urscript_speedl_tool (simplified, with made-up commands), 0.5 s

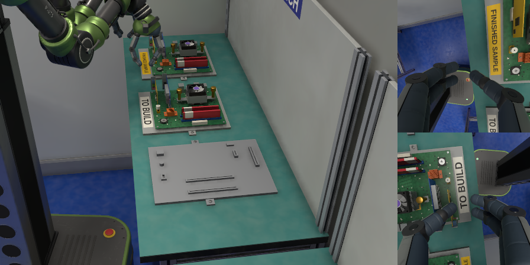R -161 754 1456, -5 94 -34, -99 -9 -12, 21, tips 0 -19 145, 12 19 146, -12 19 146. L -264 776 1725, -16 98 11, 98 17 -9, 17, tips 0 18 145, 12 -16 147, -12 -16 146. Base. Camera 920, 1 58 81, 100 -2 0

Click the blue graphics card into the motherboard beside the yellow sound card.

halt
